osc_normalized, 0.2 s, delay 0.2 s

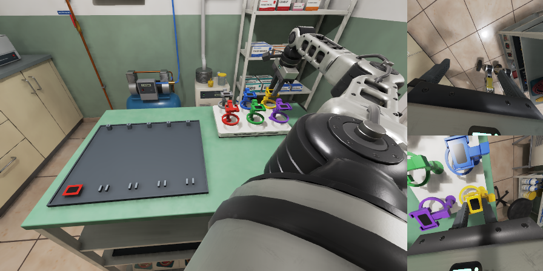R 222 -777 991, 22 -16 -96, 61 -75 26, 30. L 420 358 1068, 0 0 -100, 0 -100 0, 110. Base. Head -55 40. Camera 89 -70 1284, 44 -63 -64, -82 -57 0

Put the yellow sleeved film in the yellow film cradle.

[0.003, 0.002, -0.012, -0.016, 0.022, -0.013, 1.00, 0.000, 0.000, 0.000, 0.000, 0.000, 0.000, -1.00, 0.000, 0.000, 0.000, 0.000, 0.000]
